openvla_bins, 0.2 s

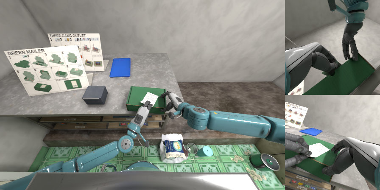R 118 48 561, -47 31 83, 11 -91 40, 69, tips 15 5 124, 21 89 125, 4 90 125. L 42 62 533, 42 -35 84, -19 87 46, 0, tips 15 -40 123, 21 -51 125, 5 -51 125. Base. Head 0 50. Camera 1392, 0 -64 -77

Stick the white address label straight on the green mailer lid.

128 128 128 128 128 128 183 128 128 128 128 128 128 128 127 128 128 128 128 128 128 128 0 128 128 128 128 128 128 128 128 128 128 128 128 128 128
